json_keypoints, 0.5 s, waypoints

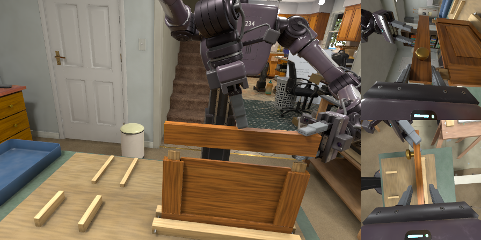R 631 -65 337, 2 34 -94, 100 -4 0, 44. L 635 77 287, 54 -84 0, 0 1 -100, 49. Base. Camera 1075 -174 495, -93 -4 -36, -6 100 5
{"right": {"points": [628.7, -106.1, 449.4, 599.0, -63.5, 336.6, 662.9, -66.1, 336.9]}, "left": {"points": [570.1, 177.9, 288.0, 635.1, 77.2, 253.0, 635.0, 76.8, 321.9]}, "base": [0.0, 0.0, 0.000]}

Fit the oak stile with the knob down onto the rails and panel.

{"right": {"points": [626.3, -106.7, 406.7, 596.2, -63.2, 294.4, 660.0, -66.1, 294.3]}, "left": {"points": [570.0, 177.8, 287.9, 634.9, 76.7, 259.0, 634.9, 77.0, 317.8]}}
